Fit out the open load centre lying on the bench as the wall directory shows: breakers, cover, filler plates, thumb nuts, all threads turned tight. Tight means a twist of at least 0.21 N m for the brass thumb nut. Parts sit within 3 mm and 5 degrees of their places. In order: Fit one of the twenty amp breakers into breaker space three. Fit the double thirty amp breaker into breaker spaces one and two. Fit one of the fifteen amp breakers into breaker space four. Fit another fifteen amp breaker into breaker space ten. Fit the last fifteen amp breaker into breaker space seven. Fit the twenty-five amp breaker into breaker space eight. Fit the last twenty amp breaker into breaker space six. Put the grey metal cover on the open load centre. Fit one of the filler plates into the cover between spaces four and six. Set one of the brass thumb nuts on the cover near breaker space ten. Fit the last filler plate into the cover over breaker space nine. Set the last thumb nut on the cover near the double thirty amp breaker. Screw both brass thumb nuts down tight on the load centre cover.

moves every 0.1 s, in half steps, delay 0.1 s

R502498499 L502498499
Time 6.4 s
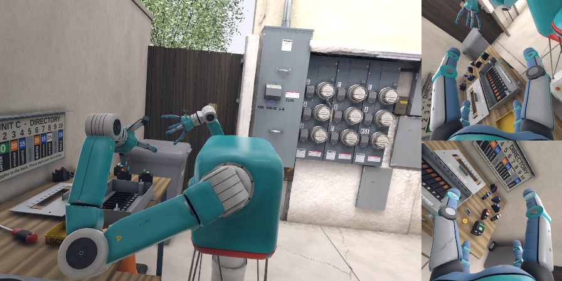C510 R454550591411545497495496600126t500427623i572500623m500572623r428500623e534584618 L439547468510541591599501489126t500573623i573500623m500427623r427500623e443586382

R502492499 L502492499e501490491
R502478499e500482500 L502478499e502468480
R502462499e500466500 L502462499e504448475
R502450499e500454500 L502452499e503438478
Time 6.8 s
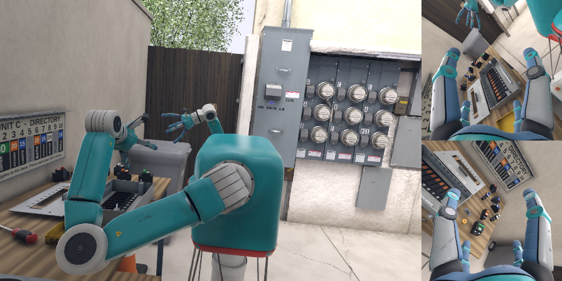C510 R454547590411545497495496600126t500427623i572500623m500572623r428500623e533582618 L440544468510541591599502489126t500573623i573500623m500427623r427500623e443583380

R502444499e499448503 L502444499e502432480
R502450499e501452502 L502450499e503440484
R500456500e502458499 L503456501e504448488
R500458500e502460499 L502458499e504450488
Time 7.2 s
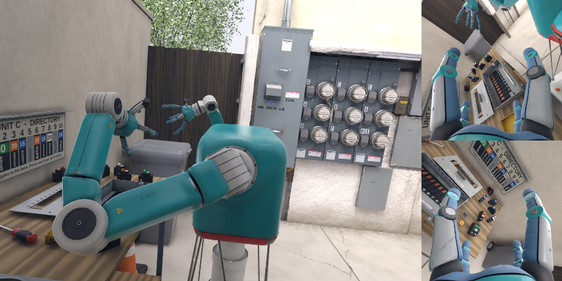C510 R454535590411545497495496600126t500427623i572500623m500572623r428500623e533569619 L440532468510541591599501489126t500573623i573500623m500427623r427500623e444566375

R502462499e503466497 L500462500e506452485
R502476499e507480496 L500478500e508466487
Le506484492
hold
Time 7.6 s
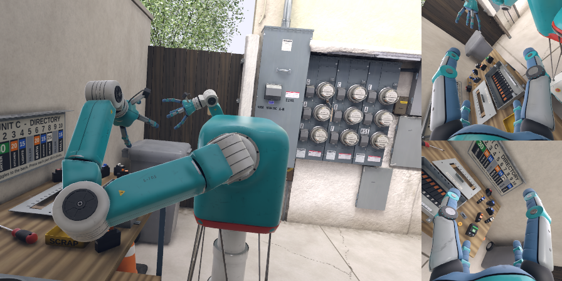C510 R454530590411545497495496600126t500427623i572500623m500572623r428500623e534564618 L439527468510541591599502489126t500573623i573500623m500427623r427500623e445559372

R501498502
hold
hold
Li501500500r499500500
Li507500497r493500497
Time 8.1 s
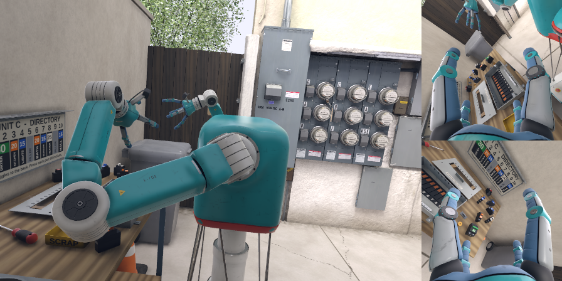C510 R454530591411545497495496600126t500427623i572500623m500572623r428500623e534564618 L439528468510541591599502489126t500573623i573500623m500427623r427500623e445559372

Li514500492r486500492
Li515500491r485500491
R502498499
Li510500493r490500493
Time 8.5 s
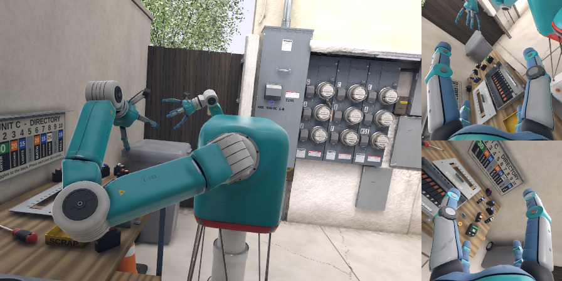C510 R454530591411545497495496600126t500427623i572500623m500572623r428500623e534564618 L439528468510541591599502489126t500573623i586500616m500427623r414500616e445559372

Li508500494r492500494
Li506500495r494500495
hold
Ri502500499r498500499
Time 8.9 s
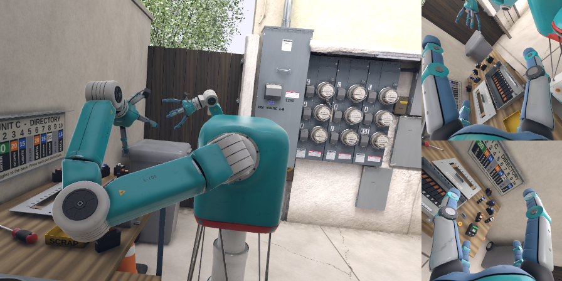C510 R454530591411545497495496600126t500427623i572500623m500572623r428500623e534564618 L439528468510541591599502489126t500573623i595500609m500427623r405500609e445559372

Ri508500496r492500496 Li501500499r499500499
Ri516500491r484500491
Ri516500491r484500491
Ri515500490r485500490
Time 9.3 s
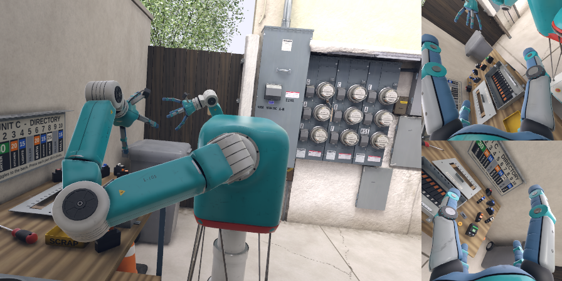C510 R454530591411545497495496600126t500427623i586500616m500572623r414500616e534564618 L439528468510541591599502489126t500573623i596500608m500427623r404500608e445559372

Ri511500492r489500492
hold
hold
hold
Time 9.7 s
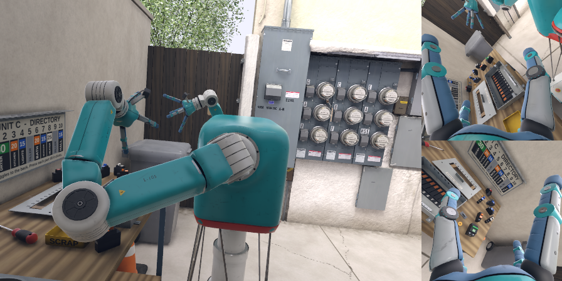C510 R454530591411545497495496600126t500427623i596500608m500572623r404500608e534564618 L439528468510541591599502489126t500573623i596500608m500427623r404500608e445559372

R493508498501500496500t500508500m500492500 L499510498494502502500t500491500m500509500
R482522496503502490500t500512500m500488500 L496524495487506505500t500488500m500512500
R466540495503502484500t500511500m500489500 L494538494482510508500t500489500m500511500
R455554492506502479500t500509499m500490499 L490550491476512510500t500492499m500511499
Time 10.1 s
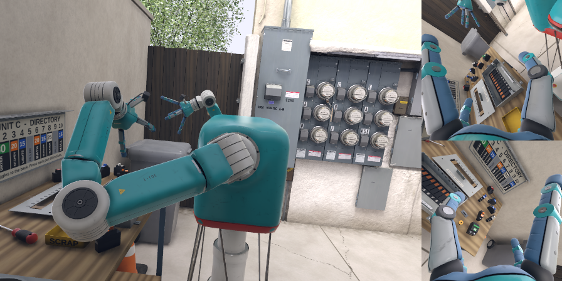C510 R450536590414552499495495600109t500438624i597500608m500561624r403500608e534562619 L439533467512549587599504484109t500561623i596500608m500439623r404500608e445559372

R444568490506504475500t500506500m500490500 L490558491472512510500t500494500m500511500
R437578488507504470500t500505500m500489500 L490560491472514510500t500495500m500511500
R435582488508504468500t500505500m500488500 L490560489472516510500t500494500m500512500
R435584490508506468500t500507500m500489500e431462502 L490560489473516507500t500493500m500512500
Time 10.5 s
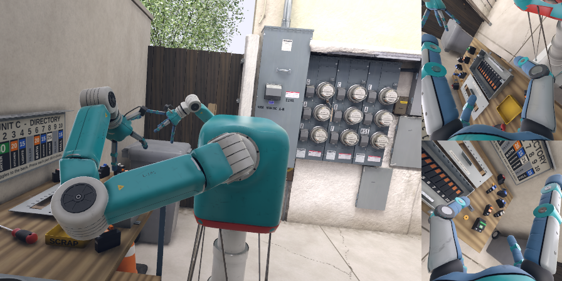C510 R437553587428569504496491599090t500446623i597500608m500549623r403500608e527550622 L436547465516567573596506473089t500554623i596500608m500451623r404500608e445557372

R438582492508506468500t500508500m500489500e413494492 L490560491473516507500t500492500m500512500
R440580486507504470500t500508500m500489500e408514483 L489560493473516507500t500492500m500512500
R445574487507502472500t500508500m500495500 L489560491473518507500t500492500m500512500
R452564489506502475500t500507500m500495500 L490560491472518505500t500493500m500512500
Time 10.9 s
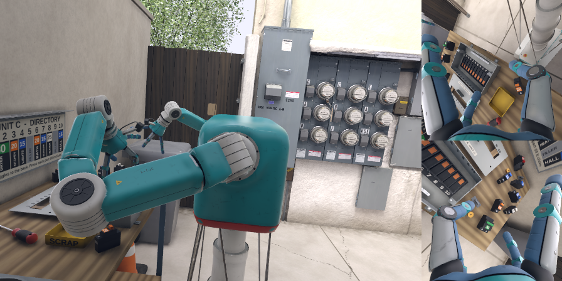C510 R423571585445583510497486599068t500456623i597500608m500537624r403500608e508551619 L434561462521581555591504460065t500544623i596500608m500465623r404500608e443556375

R463552489506502479500t500507500m500499500 L490560491474518505500t500489500m500506500
R470544491505502484500t500508498i499500501m500485496r501500501 L491560492474520505500t500488500m500506500
R479530494502502489500t500502500i499500500m500498500r501500500 L490560491473520503500t500488500
R489516498502502493500t500507499m500491498 L490560491473520501500t500497499m500507498e489492523
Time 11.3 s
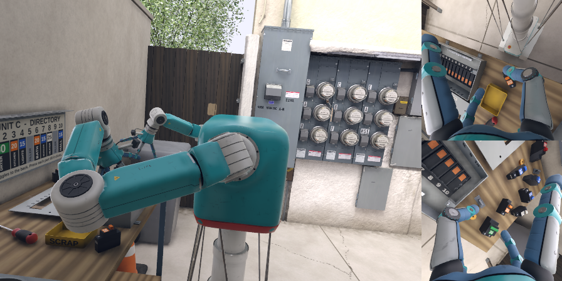C510 R416581583457589514496483598052t500464622i596500609m500529622r404500609e497555614 L431576460525590534585497447044t500531623i596500608m500473623r404500608e441556379

R497504499t500502501i501500499m500505501r499500499 L493562492473520501500t500487495i497500502m500522491r503500502e487480519
R500500500i502500498r498500498 L493562492475520500500t500497499i501500500m500503499r499500500
Ri502500498r498500498 L490560491476520498500t500487496i498500502m500514494r502500502e488486527
R502498499i503500497r497500497 L490562491476520498500t500502502i502500499m500489504r498500499e488488532
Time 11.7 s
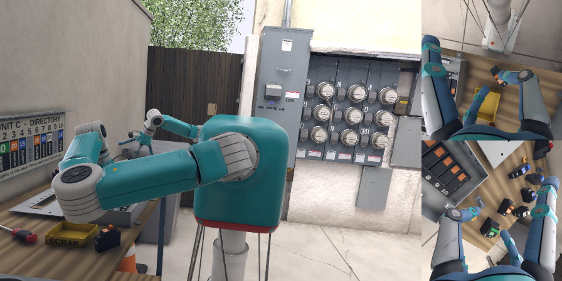C510 R416582583458590515496482598053t500466623i594500611m500532623r406500611e496555613 L430588458529594515577486437025t500523621i596500609m500485620r404500609e439554383

Ri502500498r498500498 L492560494480516498500e493502530
L497556497487510498500t500505503i501500499r499500499
L499542498494506500500
Ri502500498r498500498 L501528497498502501500
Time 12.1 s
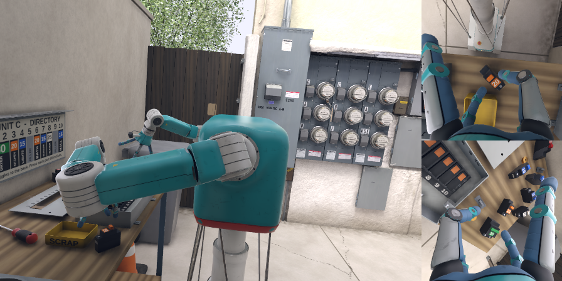C510 R416582583458590515496482598055t500466623i593500612m500534623r407500612e496555613 L428602456532595499569476432035t500525623i596500609m500476623r404500609e438555390

L502512499
Ri502500498r498500498
Ri502500498r496500496
Ri502500498
hold
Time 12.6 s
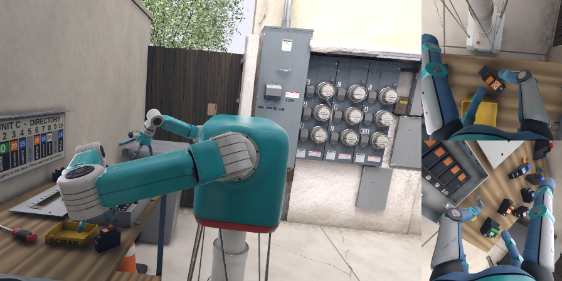C510 R416582583458590515496482598055t500466623i590500613m500534623r408500612e496555613 L428604456532595499569476432036t500525623i596500608m500475623r404500608e438556390

hold
hold
hold
R504494499 L502496499
L502494499
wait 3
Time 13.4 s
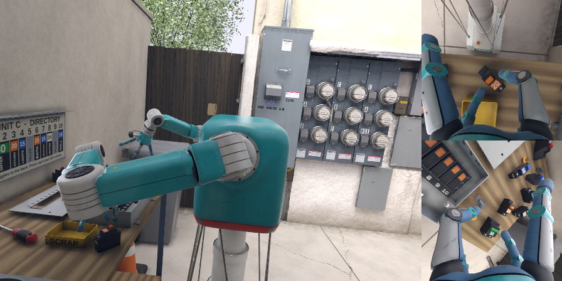C510 R416582583458590515496482598055t500466623i590500614m500534623r408500612e496555613 L428604456532595499569476432036t500525623i596500608m500475623r404500608e438556389

L496512499
L489528498
L493538498
L497538499
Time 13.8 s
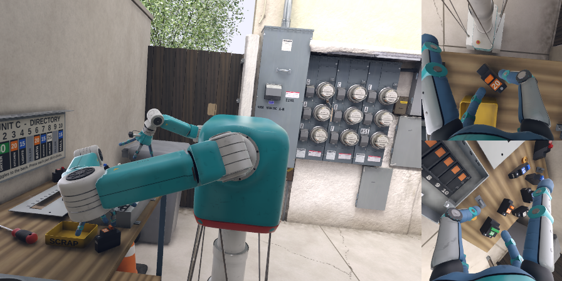C510 R416582583458590515496482598055t500466623i590500614m500534623r408500612e496555613 L426608455532595499569476432036t500525623i596500608m500475623r404500608e439557390

L502526499
L502514499
L503506501
L503500501
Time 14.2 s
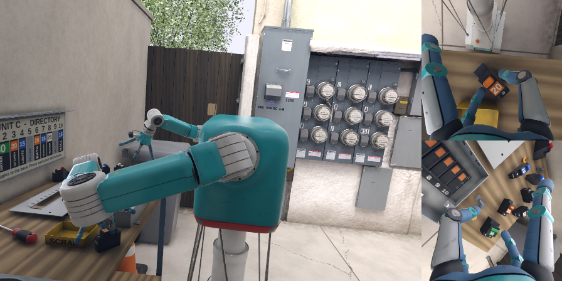C510 R416582583458590515496482598055t500466623i590500614m500534623r408500612e496555613 L426614455532595499569476432036t500525623i596500608m500475623r404500608e439560390

hold
Lt500495500m500504500
Lt500488500m500512500
Lt500492500m500508500
Lt500490496i498500502m500514494r502500502
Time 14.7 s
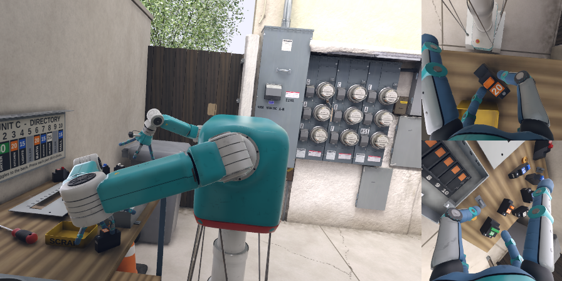C510 R416582583458590515496482598055t500466623i590500614m500534623r408500612e496555613 L426614456532595499569476432023t500518624i596500608m500481624r404500608e439560390

Lt500480487i495500504m500528481r505500504
Lt500471477i495500504m500540465r505500504
Lt500470476i495500504m500540462r505500504
Li495500504m500541462r505500504
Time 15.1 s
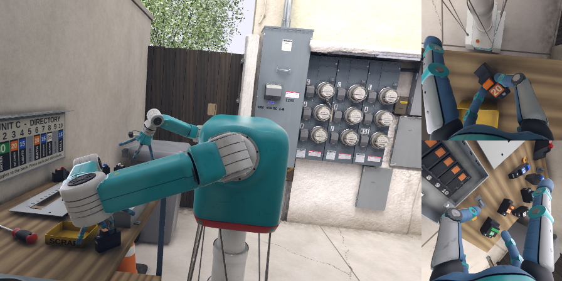C510 R416582583458590515496482598055t500466623i590500614m500534623r408500612e496555613 L426614455532595499569476432018t500514622i592500612m500483622r408500612e440560390

Lt500472479i495500504r505500504
Li494500504r506500504
Li494500504r506500504
L502494499i494500504r506500504
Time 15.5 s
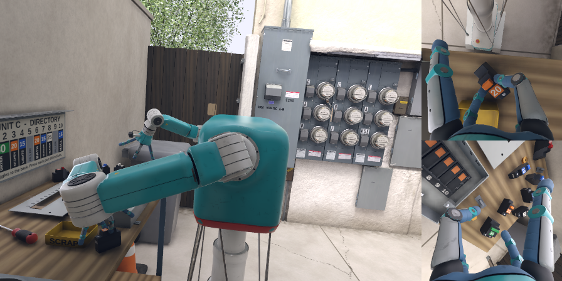C510 R416582583458590515496482598055t500466623i590500614m500534623r408500612e496555613 L426614455532595499569476432017t500514621i586500617m500483622r414500617e440560390

L502482499i494500503r506500503
L500464500
L500444500
L501428497t500473479i496500502r504500502
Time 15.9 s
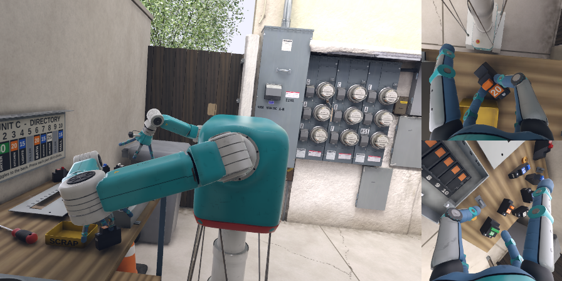C510 R416582583458590515496482598055t500466623i590500614m500534623r408500612e496555613 L426609456532595499569476432017t500514621i579500620m500483622r421500620e439557390

L501416497e487448494
L502414499e486436496
L502424499e490446497
L502440499e494456500
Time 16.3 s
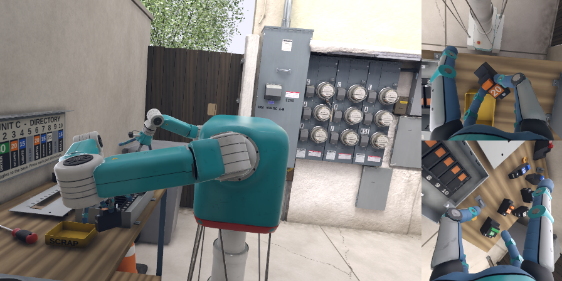C510 R416582583458590515496482598055t500466623i590500614m500534623r408500612e496555613 L426592456531595499569476432017t500514621i576500622m500483622r424500622e436545389

L502458499e496460499
L502472499e496468501
L502484499
hold
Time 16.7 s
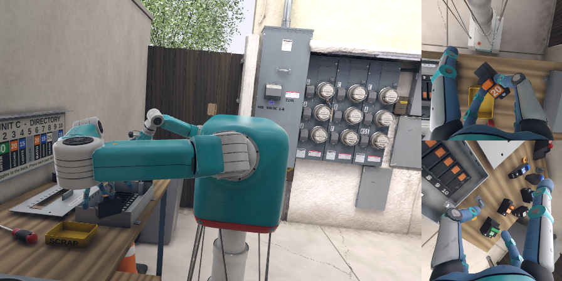C510 R416582583458590515496482598055t500466623i590500614m500534623r408500612e496555613 L426584455532595499569476432017t500514621i576500622m500483622r424500622e435539389

hold
Lt500473480m500542461
E498501
E482505
E456513
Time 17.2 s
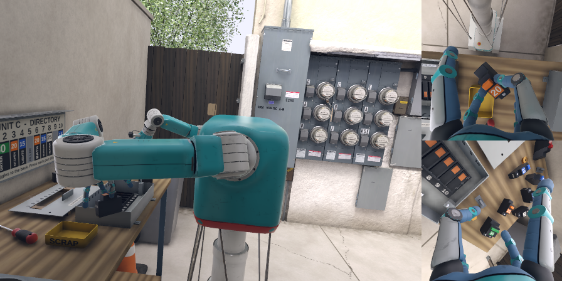C510 R416582583458590515496482598055t500466623i590500614m500534623r408500612e496555613 L426584455532595499569476432017t500514621i576500622m500483622r424500622e435539389

E434520
E431521
E450515
hold
